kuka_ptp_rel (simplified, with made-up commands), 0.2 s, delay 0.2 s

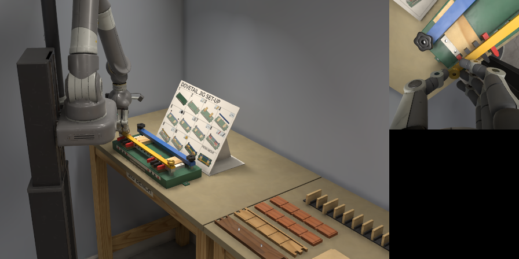R joints -88 24 -18 140 17 22 148, 174 323 108, 0 0 -100, -25 -97 0, 23, tips 0 -24 176, 30 19 177, 0 23 178, -30 18 177. Torso joints 880. Base. Camera 268 -1865 1053, 9 91 -40, 99 -10 0

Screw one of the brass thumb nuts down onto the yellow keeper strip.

PTP_REL {A1 0.04, A2 0.03, A3 0.02, A4 -0.05, A5 -0.02, A6 0.04, A7 -0.02}
GRIP(33.7)
SET_thumb({thumb_x 0.0, thumb_y -4.1, thumb_z 0.3})
SET_index({index_x 0.0, index_y 3.7, index_z 0.0})
SET_middle({middle_x 0.0, middle_y 3.8, middle_z 0.2})
SET_ring({ring_x 0.0, ring_y 5.0, ring_z 0.0})
